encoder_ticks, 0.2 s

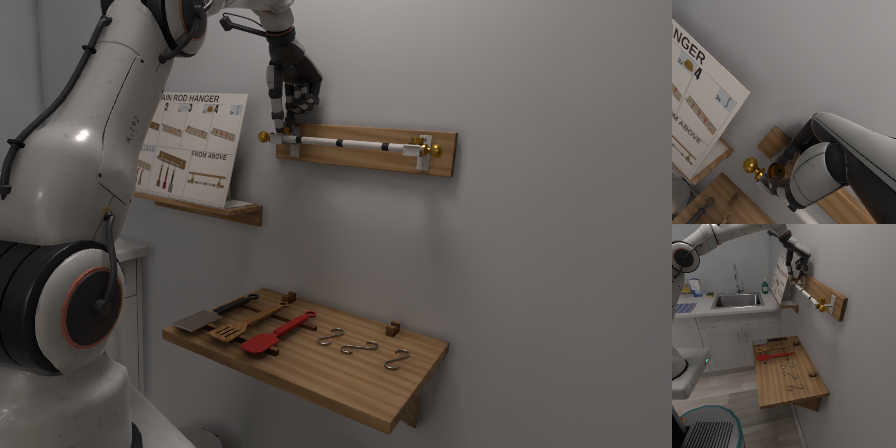R joints -31 26 49 -28 80 -14, 675 371 463, 0 0 -100, 92 38 0, 10, tips 24 45 177, 22 88 179, 9 63 98, -14 59 88, -30 58 79. Torso joints 574. Base. Camera -42 -453 448, 73 65 -20, 67 -74 7
1695,2348,2606,1724,2958,1892,10,24,45,177,22,88,179,9,63,98,-14,59,88,-30,58,79,574,0,0,2048

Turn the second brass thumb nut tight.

1694,2349,2605,1723,2959,1892,14,19,42,177,26,91,179,9,63,98,-14,59,87,-30,58,79,574,0,0,2048
